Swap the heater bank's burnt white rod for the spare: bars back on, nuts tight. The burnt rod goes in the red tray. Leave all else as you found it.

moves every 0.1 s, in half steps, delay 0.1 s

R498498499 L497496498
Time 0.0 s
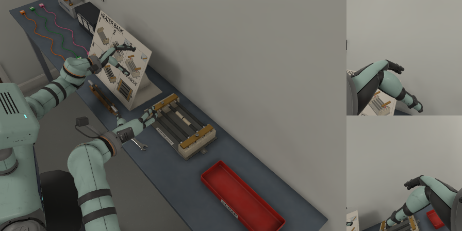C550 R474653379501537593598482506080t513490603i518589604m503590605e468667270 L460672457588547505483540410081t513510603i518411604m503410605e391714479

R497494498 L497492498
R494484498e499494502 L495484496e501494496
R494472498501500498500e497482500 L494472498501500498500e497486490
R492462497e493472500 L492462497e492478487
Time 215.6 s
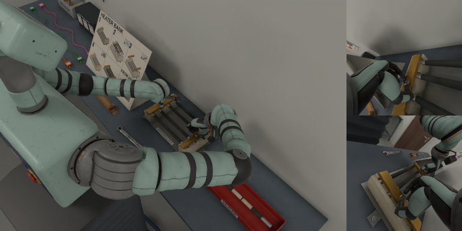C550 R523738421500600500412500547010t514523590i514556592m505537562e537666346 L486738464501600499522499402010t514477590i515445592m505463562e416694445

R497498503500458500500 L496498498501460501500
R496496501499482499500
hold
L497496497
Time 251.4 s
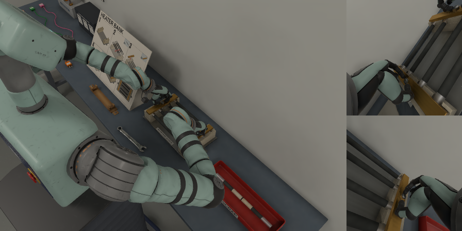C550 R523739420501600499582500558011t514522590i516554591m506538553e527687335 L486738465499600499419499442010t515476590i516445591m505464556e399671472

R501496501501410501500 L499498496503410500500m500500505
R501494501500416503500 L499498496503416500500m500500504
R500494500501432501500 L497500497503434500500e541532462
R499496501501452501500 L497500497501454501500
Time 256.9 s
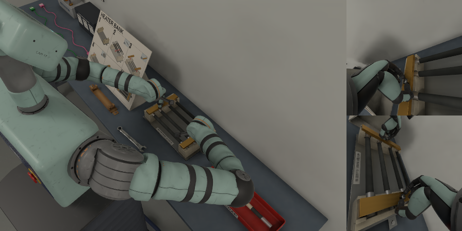C550 R523738420500600500519500598006t515526590i515553591m505536562e538670330 L486738465500600500481500402006t515474590i515448592m505464562e410683460

Rt500497500i500496500 L497502500500502500500t500498500i500505500
Rt500501499i500497499 L499500499t500503500i500501500
R499500499t501509495i502491495m500500498 Lt501496497i501505497m500499499
R497500497500502500500t502516492i503485491m501500497 Lt501488494i502512493m500500498
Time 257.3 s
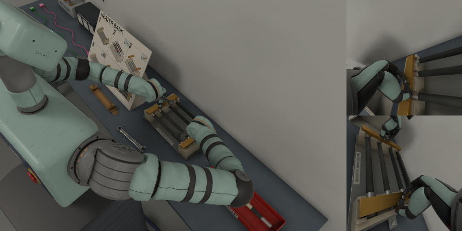C550 R523739421500600500520500598004t515526590i515550591m505536562e538670330 L486738465500600500480500402004t515474590i515451591m506464562e410683460

Rt502517491i503484490 Lt502482490i503516489m500500497
Rt502518490i503483489m500500497 L499498499501502499500t502483492
Ri503482489m500500497 Lt502482491i499517489m500500497
Lt503482490m500500497
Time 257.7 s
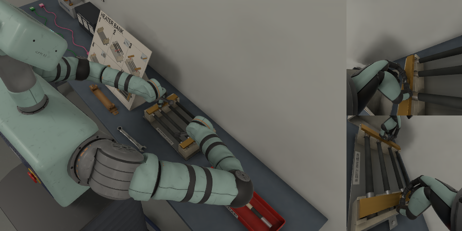C550 R523739420500600500520500598002t514528590i516549591m505536558e538670330 L487739465500600500480500402003t514472590i517451591m506464559e409683460

R497500497499502499500m500500497 L496500498500502500500
R499500499500508500500 L496500498500506500500m500500497
R499500499500514500500 L496500498500514500500
R497500497500522500500t504518489m500500498 L496500498500524500500
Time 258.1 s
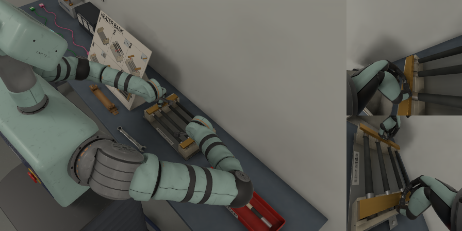C550 R523739420500600500523500597002t513528590i516549591m505536555e538671330 L487738465500600500478500403002t514472590i516451591m506464556e409683461

R497500497500532500500 L497500500500532500500i504518488m500500498
R499500496500544500500 L497500500500544500500e478474529
R499500496500552500500 L497500500500552500500
R497500497500558500500m500501499e475538520 L497500500499558501500
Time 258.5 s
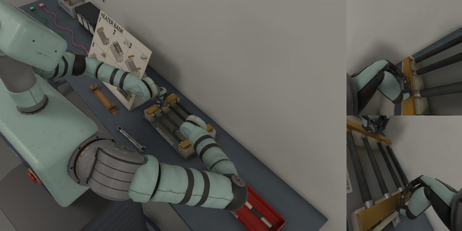C550 R523738420500600500550500587002t514528590i516549592m505536554e534678331 L487738465500600500450500413003t516473590i515451592m506464554e404677467

R496500496500562500500 L497500500499562501500m500499499
R496500496500564500500 L500500500500564500500
R497500494500564500500 L500500497500564500500e483460523
R496502493499560499500 L499500499500560500500
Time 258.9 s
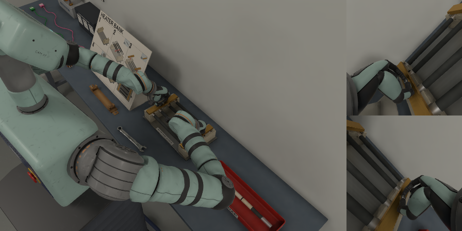C550 R523738420500600501584500555002t512529590i516550592m505537553e526688336 L487738465500600500416500445004t518473590i515451592m506463553e399669473

R496502493497556500500 L499500499500556500500
R496502493500550500500e456534532 L499500496500550500500
R496502493500544500500e461528528 L499500496500544500500
R496502493500534500500t509518489i503482487 L499500496500534500500
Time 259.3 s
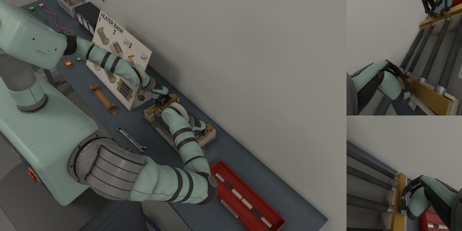C550 R523738420500600500598500522002t510528590i516550592m505537553e519694341 L487738466500600500402500479003t518472590i515451592m506463553e398663475

R496502493500526500500 L497500494500524500500
R496502496500514500500 L497500494500514500500
R497502500500506500500
hold
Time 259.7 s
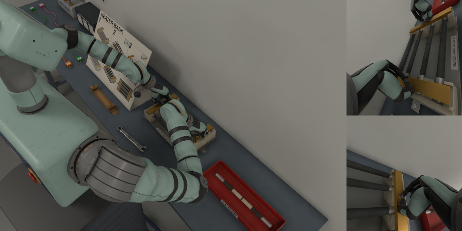C550 R523739419500600500600500502002t512528590i515549592m505537553e513698345 L487738466500600500400500497003t519472590i515451592m506463553e400658477

hold
R499498499 L499498499500500500500
hold
Lt497483489i504518486
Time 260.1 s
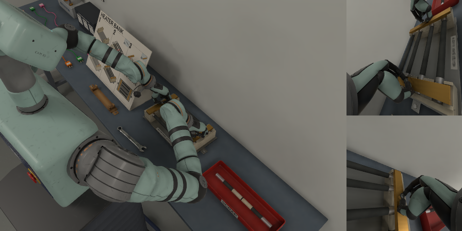C550 R523739419500600500600500502001t513529590i515548591m505537553e512698344 L487738466500600500400500497003t519472590i515451592m506463553e400658477

hold
hold
Rt504513493i502489493 Lt498487493i503514491
R497498506t502504498i501496498 L497500497500502500500t499496498i501504498
R495500507t500499500i500501500 L497500494t500501500i500499500
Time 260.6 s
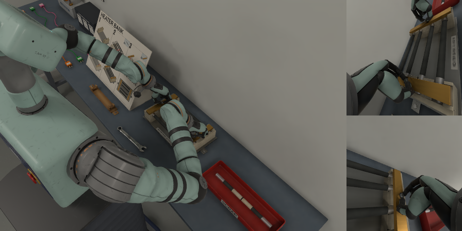C550 R523739418500600500600500501001t514529590i517548591m505537553e512698344 L487738466500600500400500497003t519472590i515451592m506463553e400658477

Rt500498500 Lt500502500
Rt500497500i499502500 Lt501503500i500498500
Rt500497500i499503500 Lt500503500i499497500
Rt501493501i499507500m500500502 L497500500t499506500i499492500m500500502
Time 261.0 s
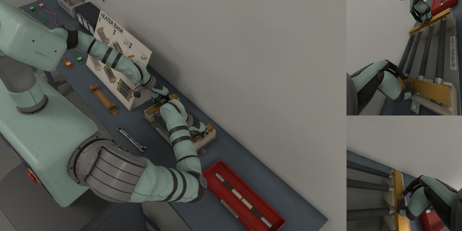C550 R523739419500600500600500502005t513526590i515550591m505537553e512698345 L487738465500600500400500498006t519475590i515449591m506463553e400658477

Rt500489500i498512500m500500505 Lt497508500i498488500m500500505
Rt501489500i498513500 Lt496508501i499487500m500500506
Rt501491500i499511500m500500505 Lt495507500i499490500m500500505
Ri499507501m500500505 Lt496504500m500500505
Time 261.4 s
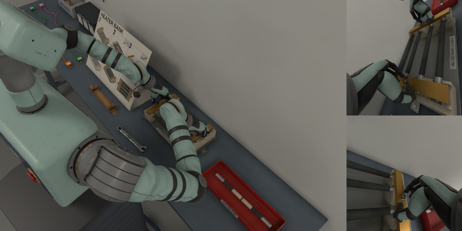C550 R523739420500600500600500502020t513516590i514561590m505537557e512698345 L487739465500600500400500498018t516482590i514438591m506463558e400658477

Rt500501500i500498500 Lt498501500i500500501
Rt500510499i501488498m500500501 Lt500492499i500507499
Rt501517496i503481493m500500497 Lt502485496i502514496m500500498
R499496499t502519495i504482492m500500497 L499496499t502479493i503519492
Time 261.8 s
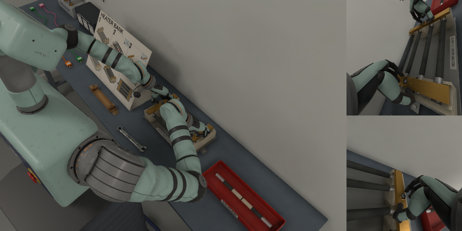C550 R523739419500600500600500501014t514522589i514559590m505537560e512698345 L487739465500600500400500498013t514478589i514442590m506463561e400659477

R496482501i503482492m500500497 L497482497t502484494i503515494
R493466504t499493502i499503501m500499504 L497470500t499509502i498492504m500500502
R497462503t499489503m500500502 L499466499t500513503i498488506m500500502
R499468499t499487504 L499470499t499515504
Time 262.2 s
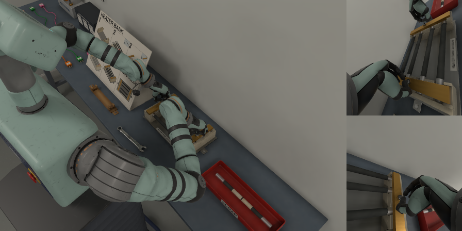C550 R522734420500600500600500502009t514524589i515554590m505536561e511698346 L487734465501600500400501498009t514476589i515445590m506463561e399656478

Rt500495501i499506502m500500502 L500482497t500506502m500500502
R500494497
hold
R499496499
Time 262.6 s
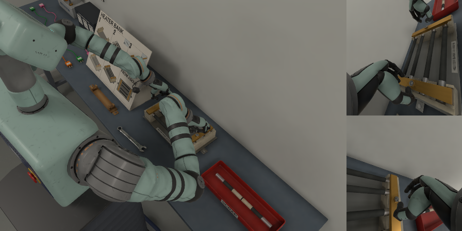C550 R523732420500600500600500502017t514519590i514560592m505536562e511699346 L487732465500600500400500498018t514482591i514440592m506463563e399654478

hold
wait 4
R499496496 L499496496
hold
hold
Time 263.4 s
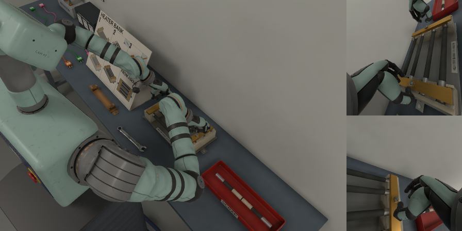C550 R523732419500600500600500502017t514519590i514560592m505536563e510699346 L487732465500600500400500498018t514482591i514440592m506463563e399654478

L500498497
Re484510501
Re449532501
R499498499e425540504
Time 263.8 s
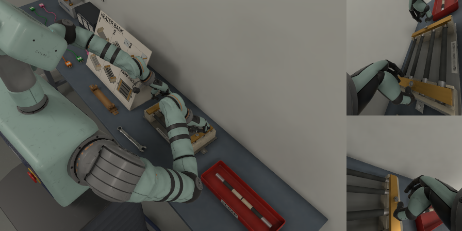C550 R523731420500600500600500502017t514519590i514560592m505536563e509700346 L487732465500600500400500498018t514482591i514440592m506463563e399654478

Re418536508
Re416528512
Rt500498500i500501500e419522515 L497496497500502500500t500501500i500499500
R502488493500498497500t499493501i499507500 L481494485500514500500
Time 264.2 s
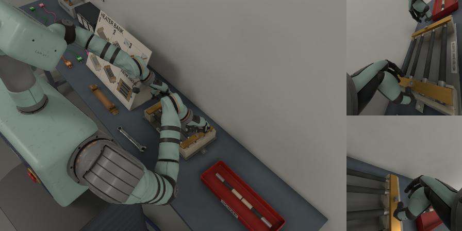C550 R522731420499600500600501502017t514519590i514560592m505536563e487709348 L487732465500600500400500498018t514482591i514439592m506463563e399654478

R503472486502494496500t499492501 L457494469500534500500
R510470466506486489500t499494500 L437494452499552499500
R518480443512476483500 L420492440497564497500
R523488430513470482500e544506386 L422492445499568499500e470470509
